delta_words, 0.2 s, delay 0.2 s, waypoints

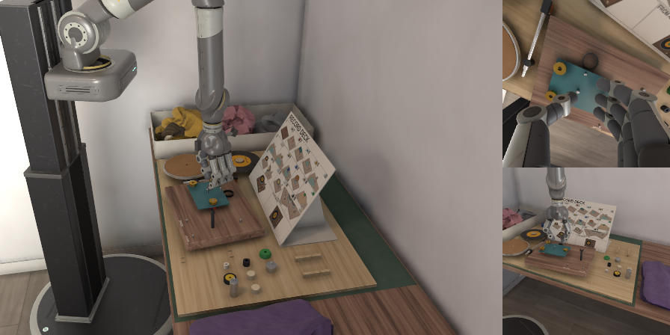R -99 819 1342, 0 100 0, 66 0 -75, 31, tips 0 -28 176, 30 26 178, 0 26 178, -30 26 178. Base. Camera 959, 2 50 87, 100 -3 0

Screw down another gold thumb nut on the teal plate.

R left 1 up 1 away 17 ccw 44 open 1t500500500i500501500m500500500r500500500 B501500500
